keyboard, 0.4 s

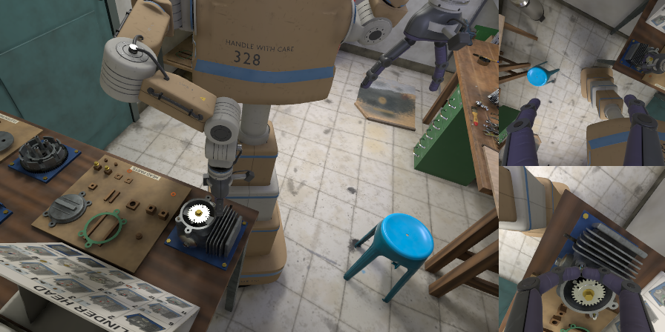R -15 700 471, -1 100 -1, 13 -1 -99, 2, tips 0 -10 131, 0 8 132. L 341 305 528, 0 100 0, -100 0 -9, 126, tips 0 75 146, 0 -74 147. Base. Camera 790, 8 74 67, 99 -10 0

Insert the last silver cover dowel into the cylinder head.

R> f4 q33 x2 index 0 -1 -1
